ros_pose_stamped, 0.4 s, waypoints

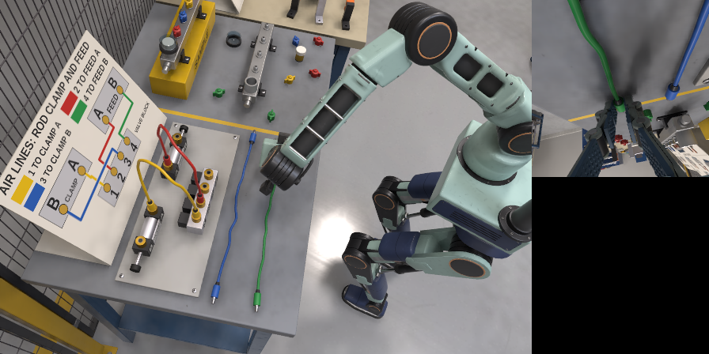R 491 197 23, 27 -65 -71, 92 38 0, 14. Camera 276 804 936, 19 -47 -86, -85 -52 10
pose: {position: {x: 0.4913, y: 0.1970, z: 0.0231}, orientation: {x: 0.513, y: 0.768, z: -0.213, w: 0.318}}
gripper: {position: 0.0144}

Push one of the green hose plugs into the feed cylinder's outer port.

pose: {position: {x: 0.5255, y: 0.1854, z: 0.0730}, orientation: {x: 0.620, y: 0.713, z: -0.086, w: 0.315}}
gripper: {position: 0.0068}
